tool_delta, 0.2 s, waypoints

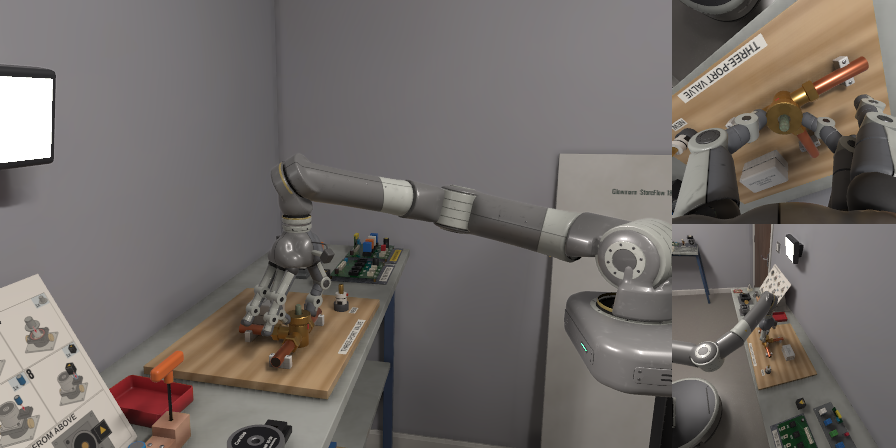R -82 423 1091, 0 100 -1, -75 -1 -66, 43, tips 0 -34 175, 30 99 175, 0 32 178, -30 107 171. Base. Camera 1379, 0 21 98, 100 1 0

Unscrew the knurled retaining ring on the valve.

R500500499501500476485t500529489i500500500m500455480r500501499 B500500500
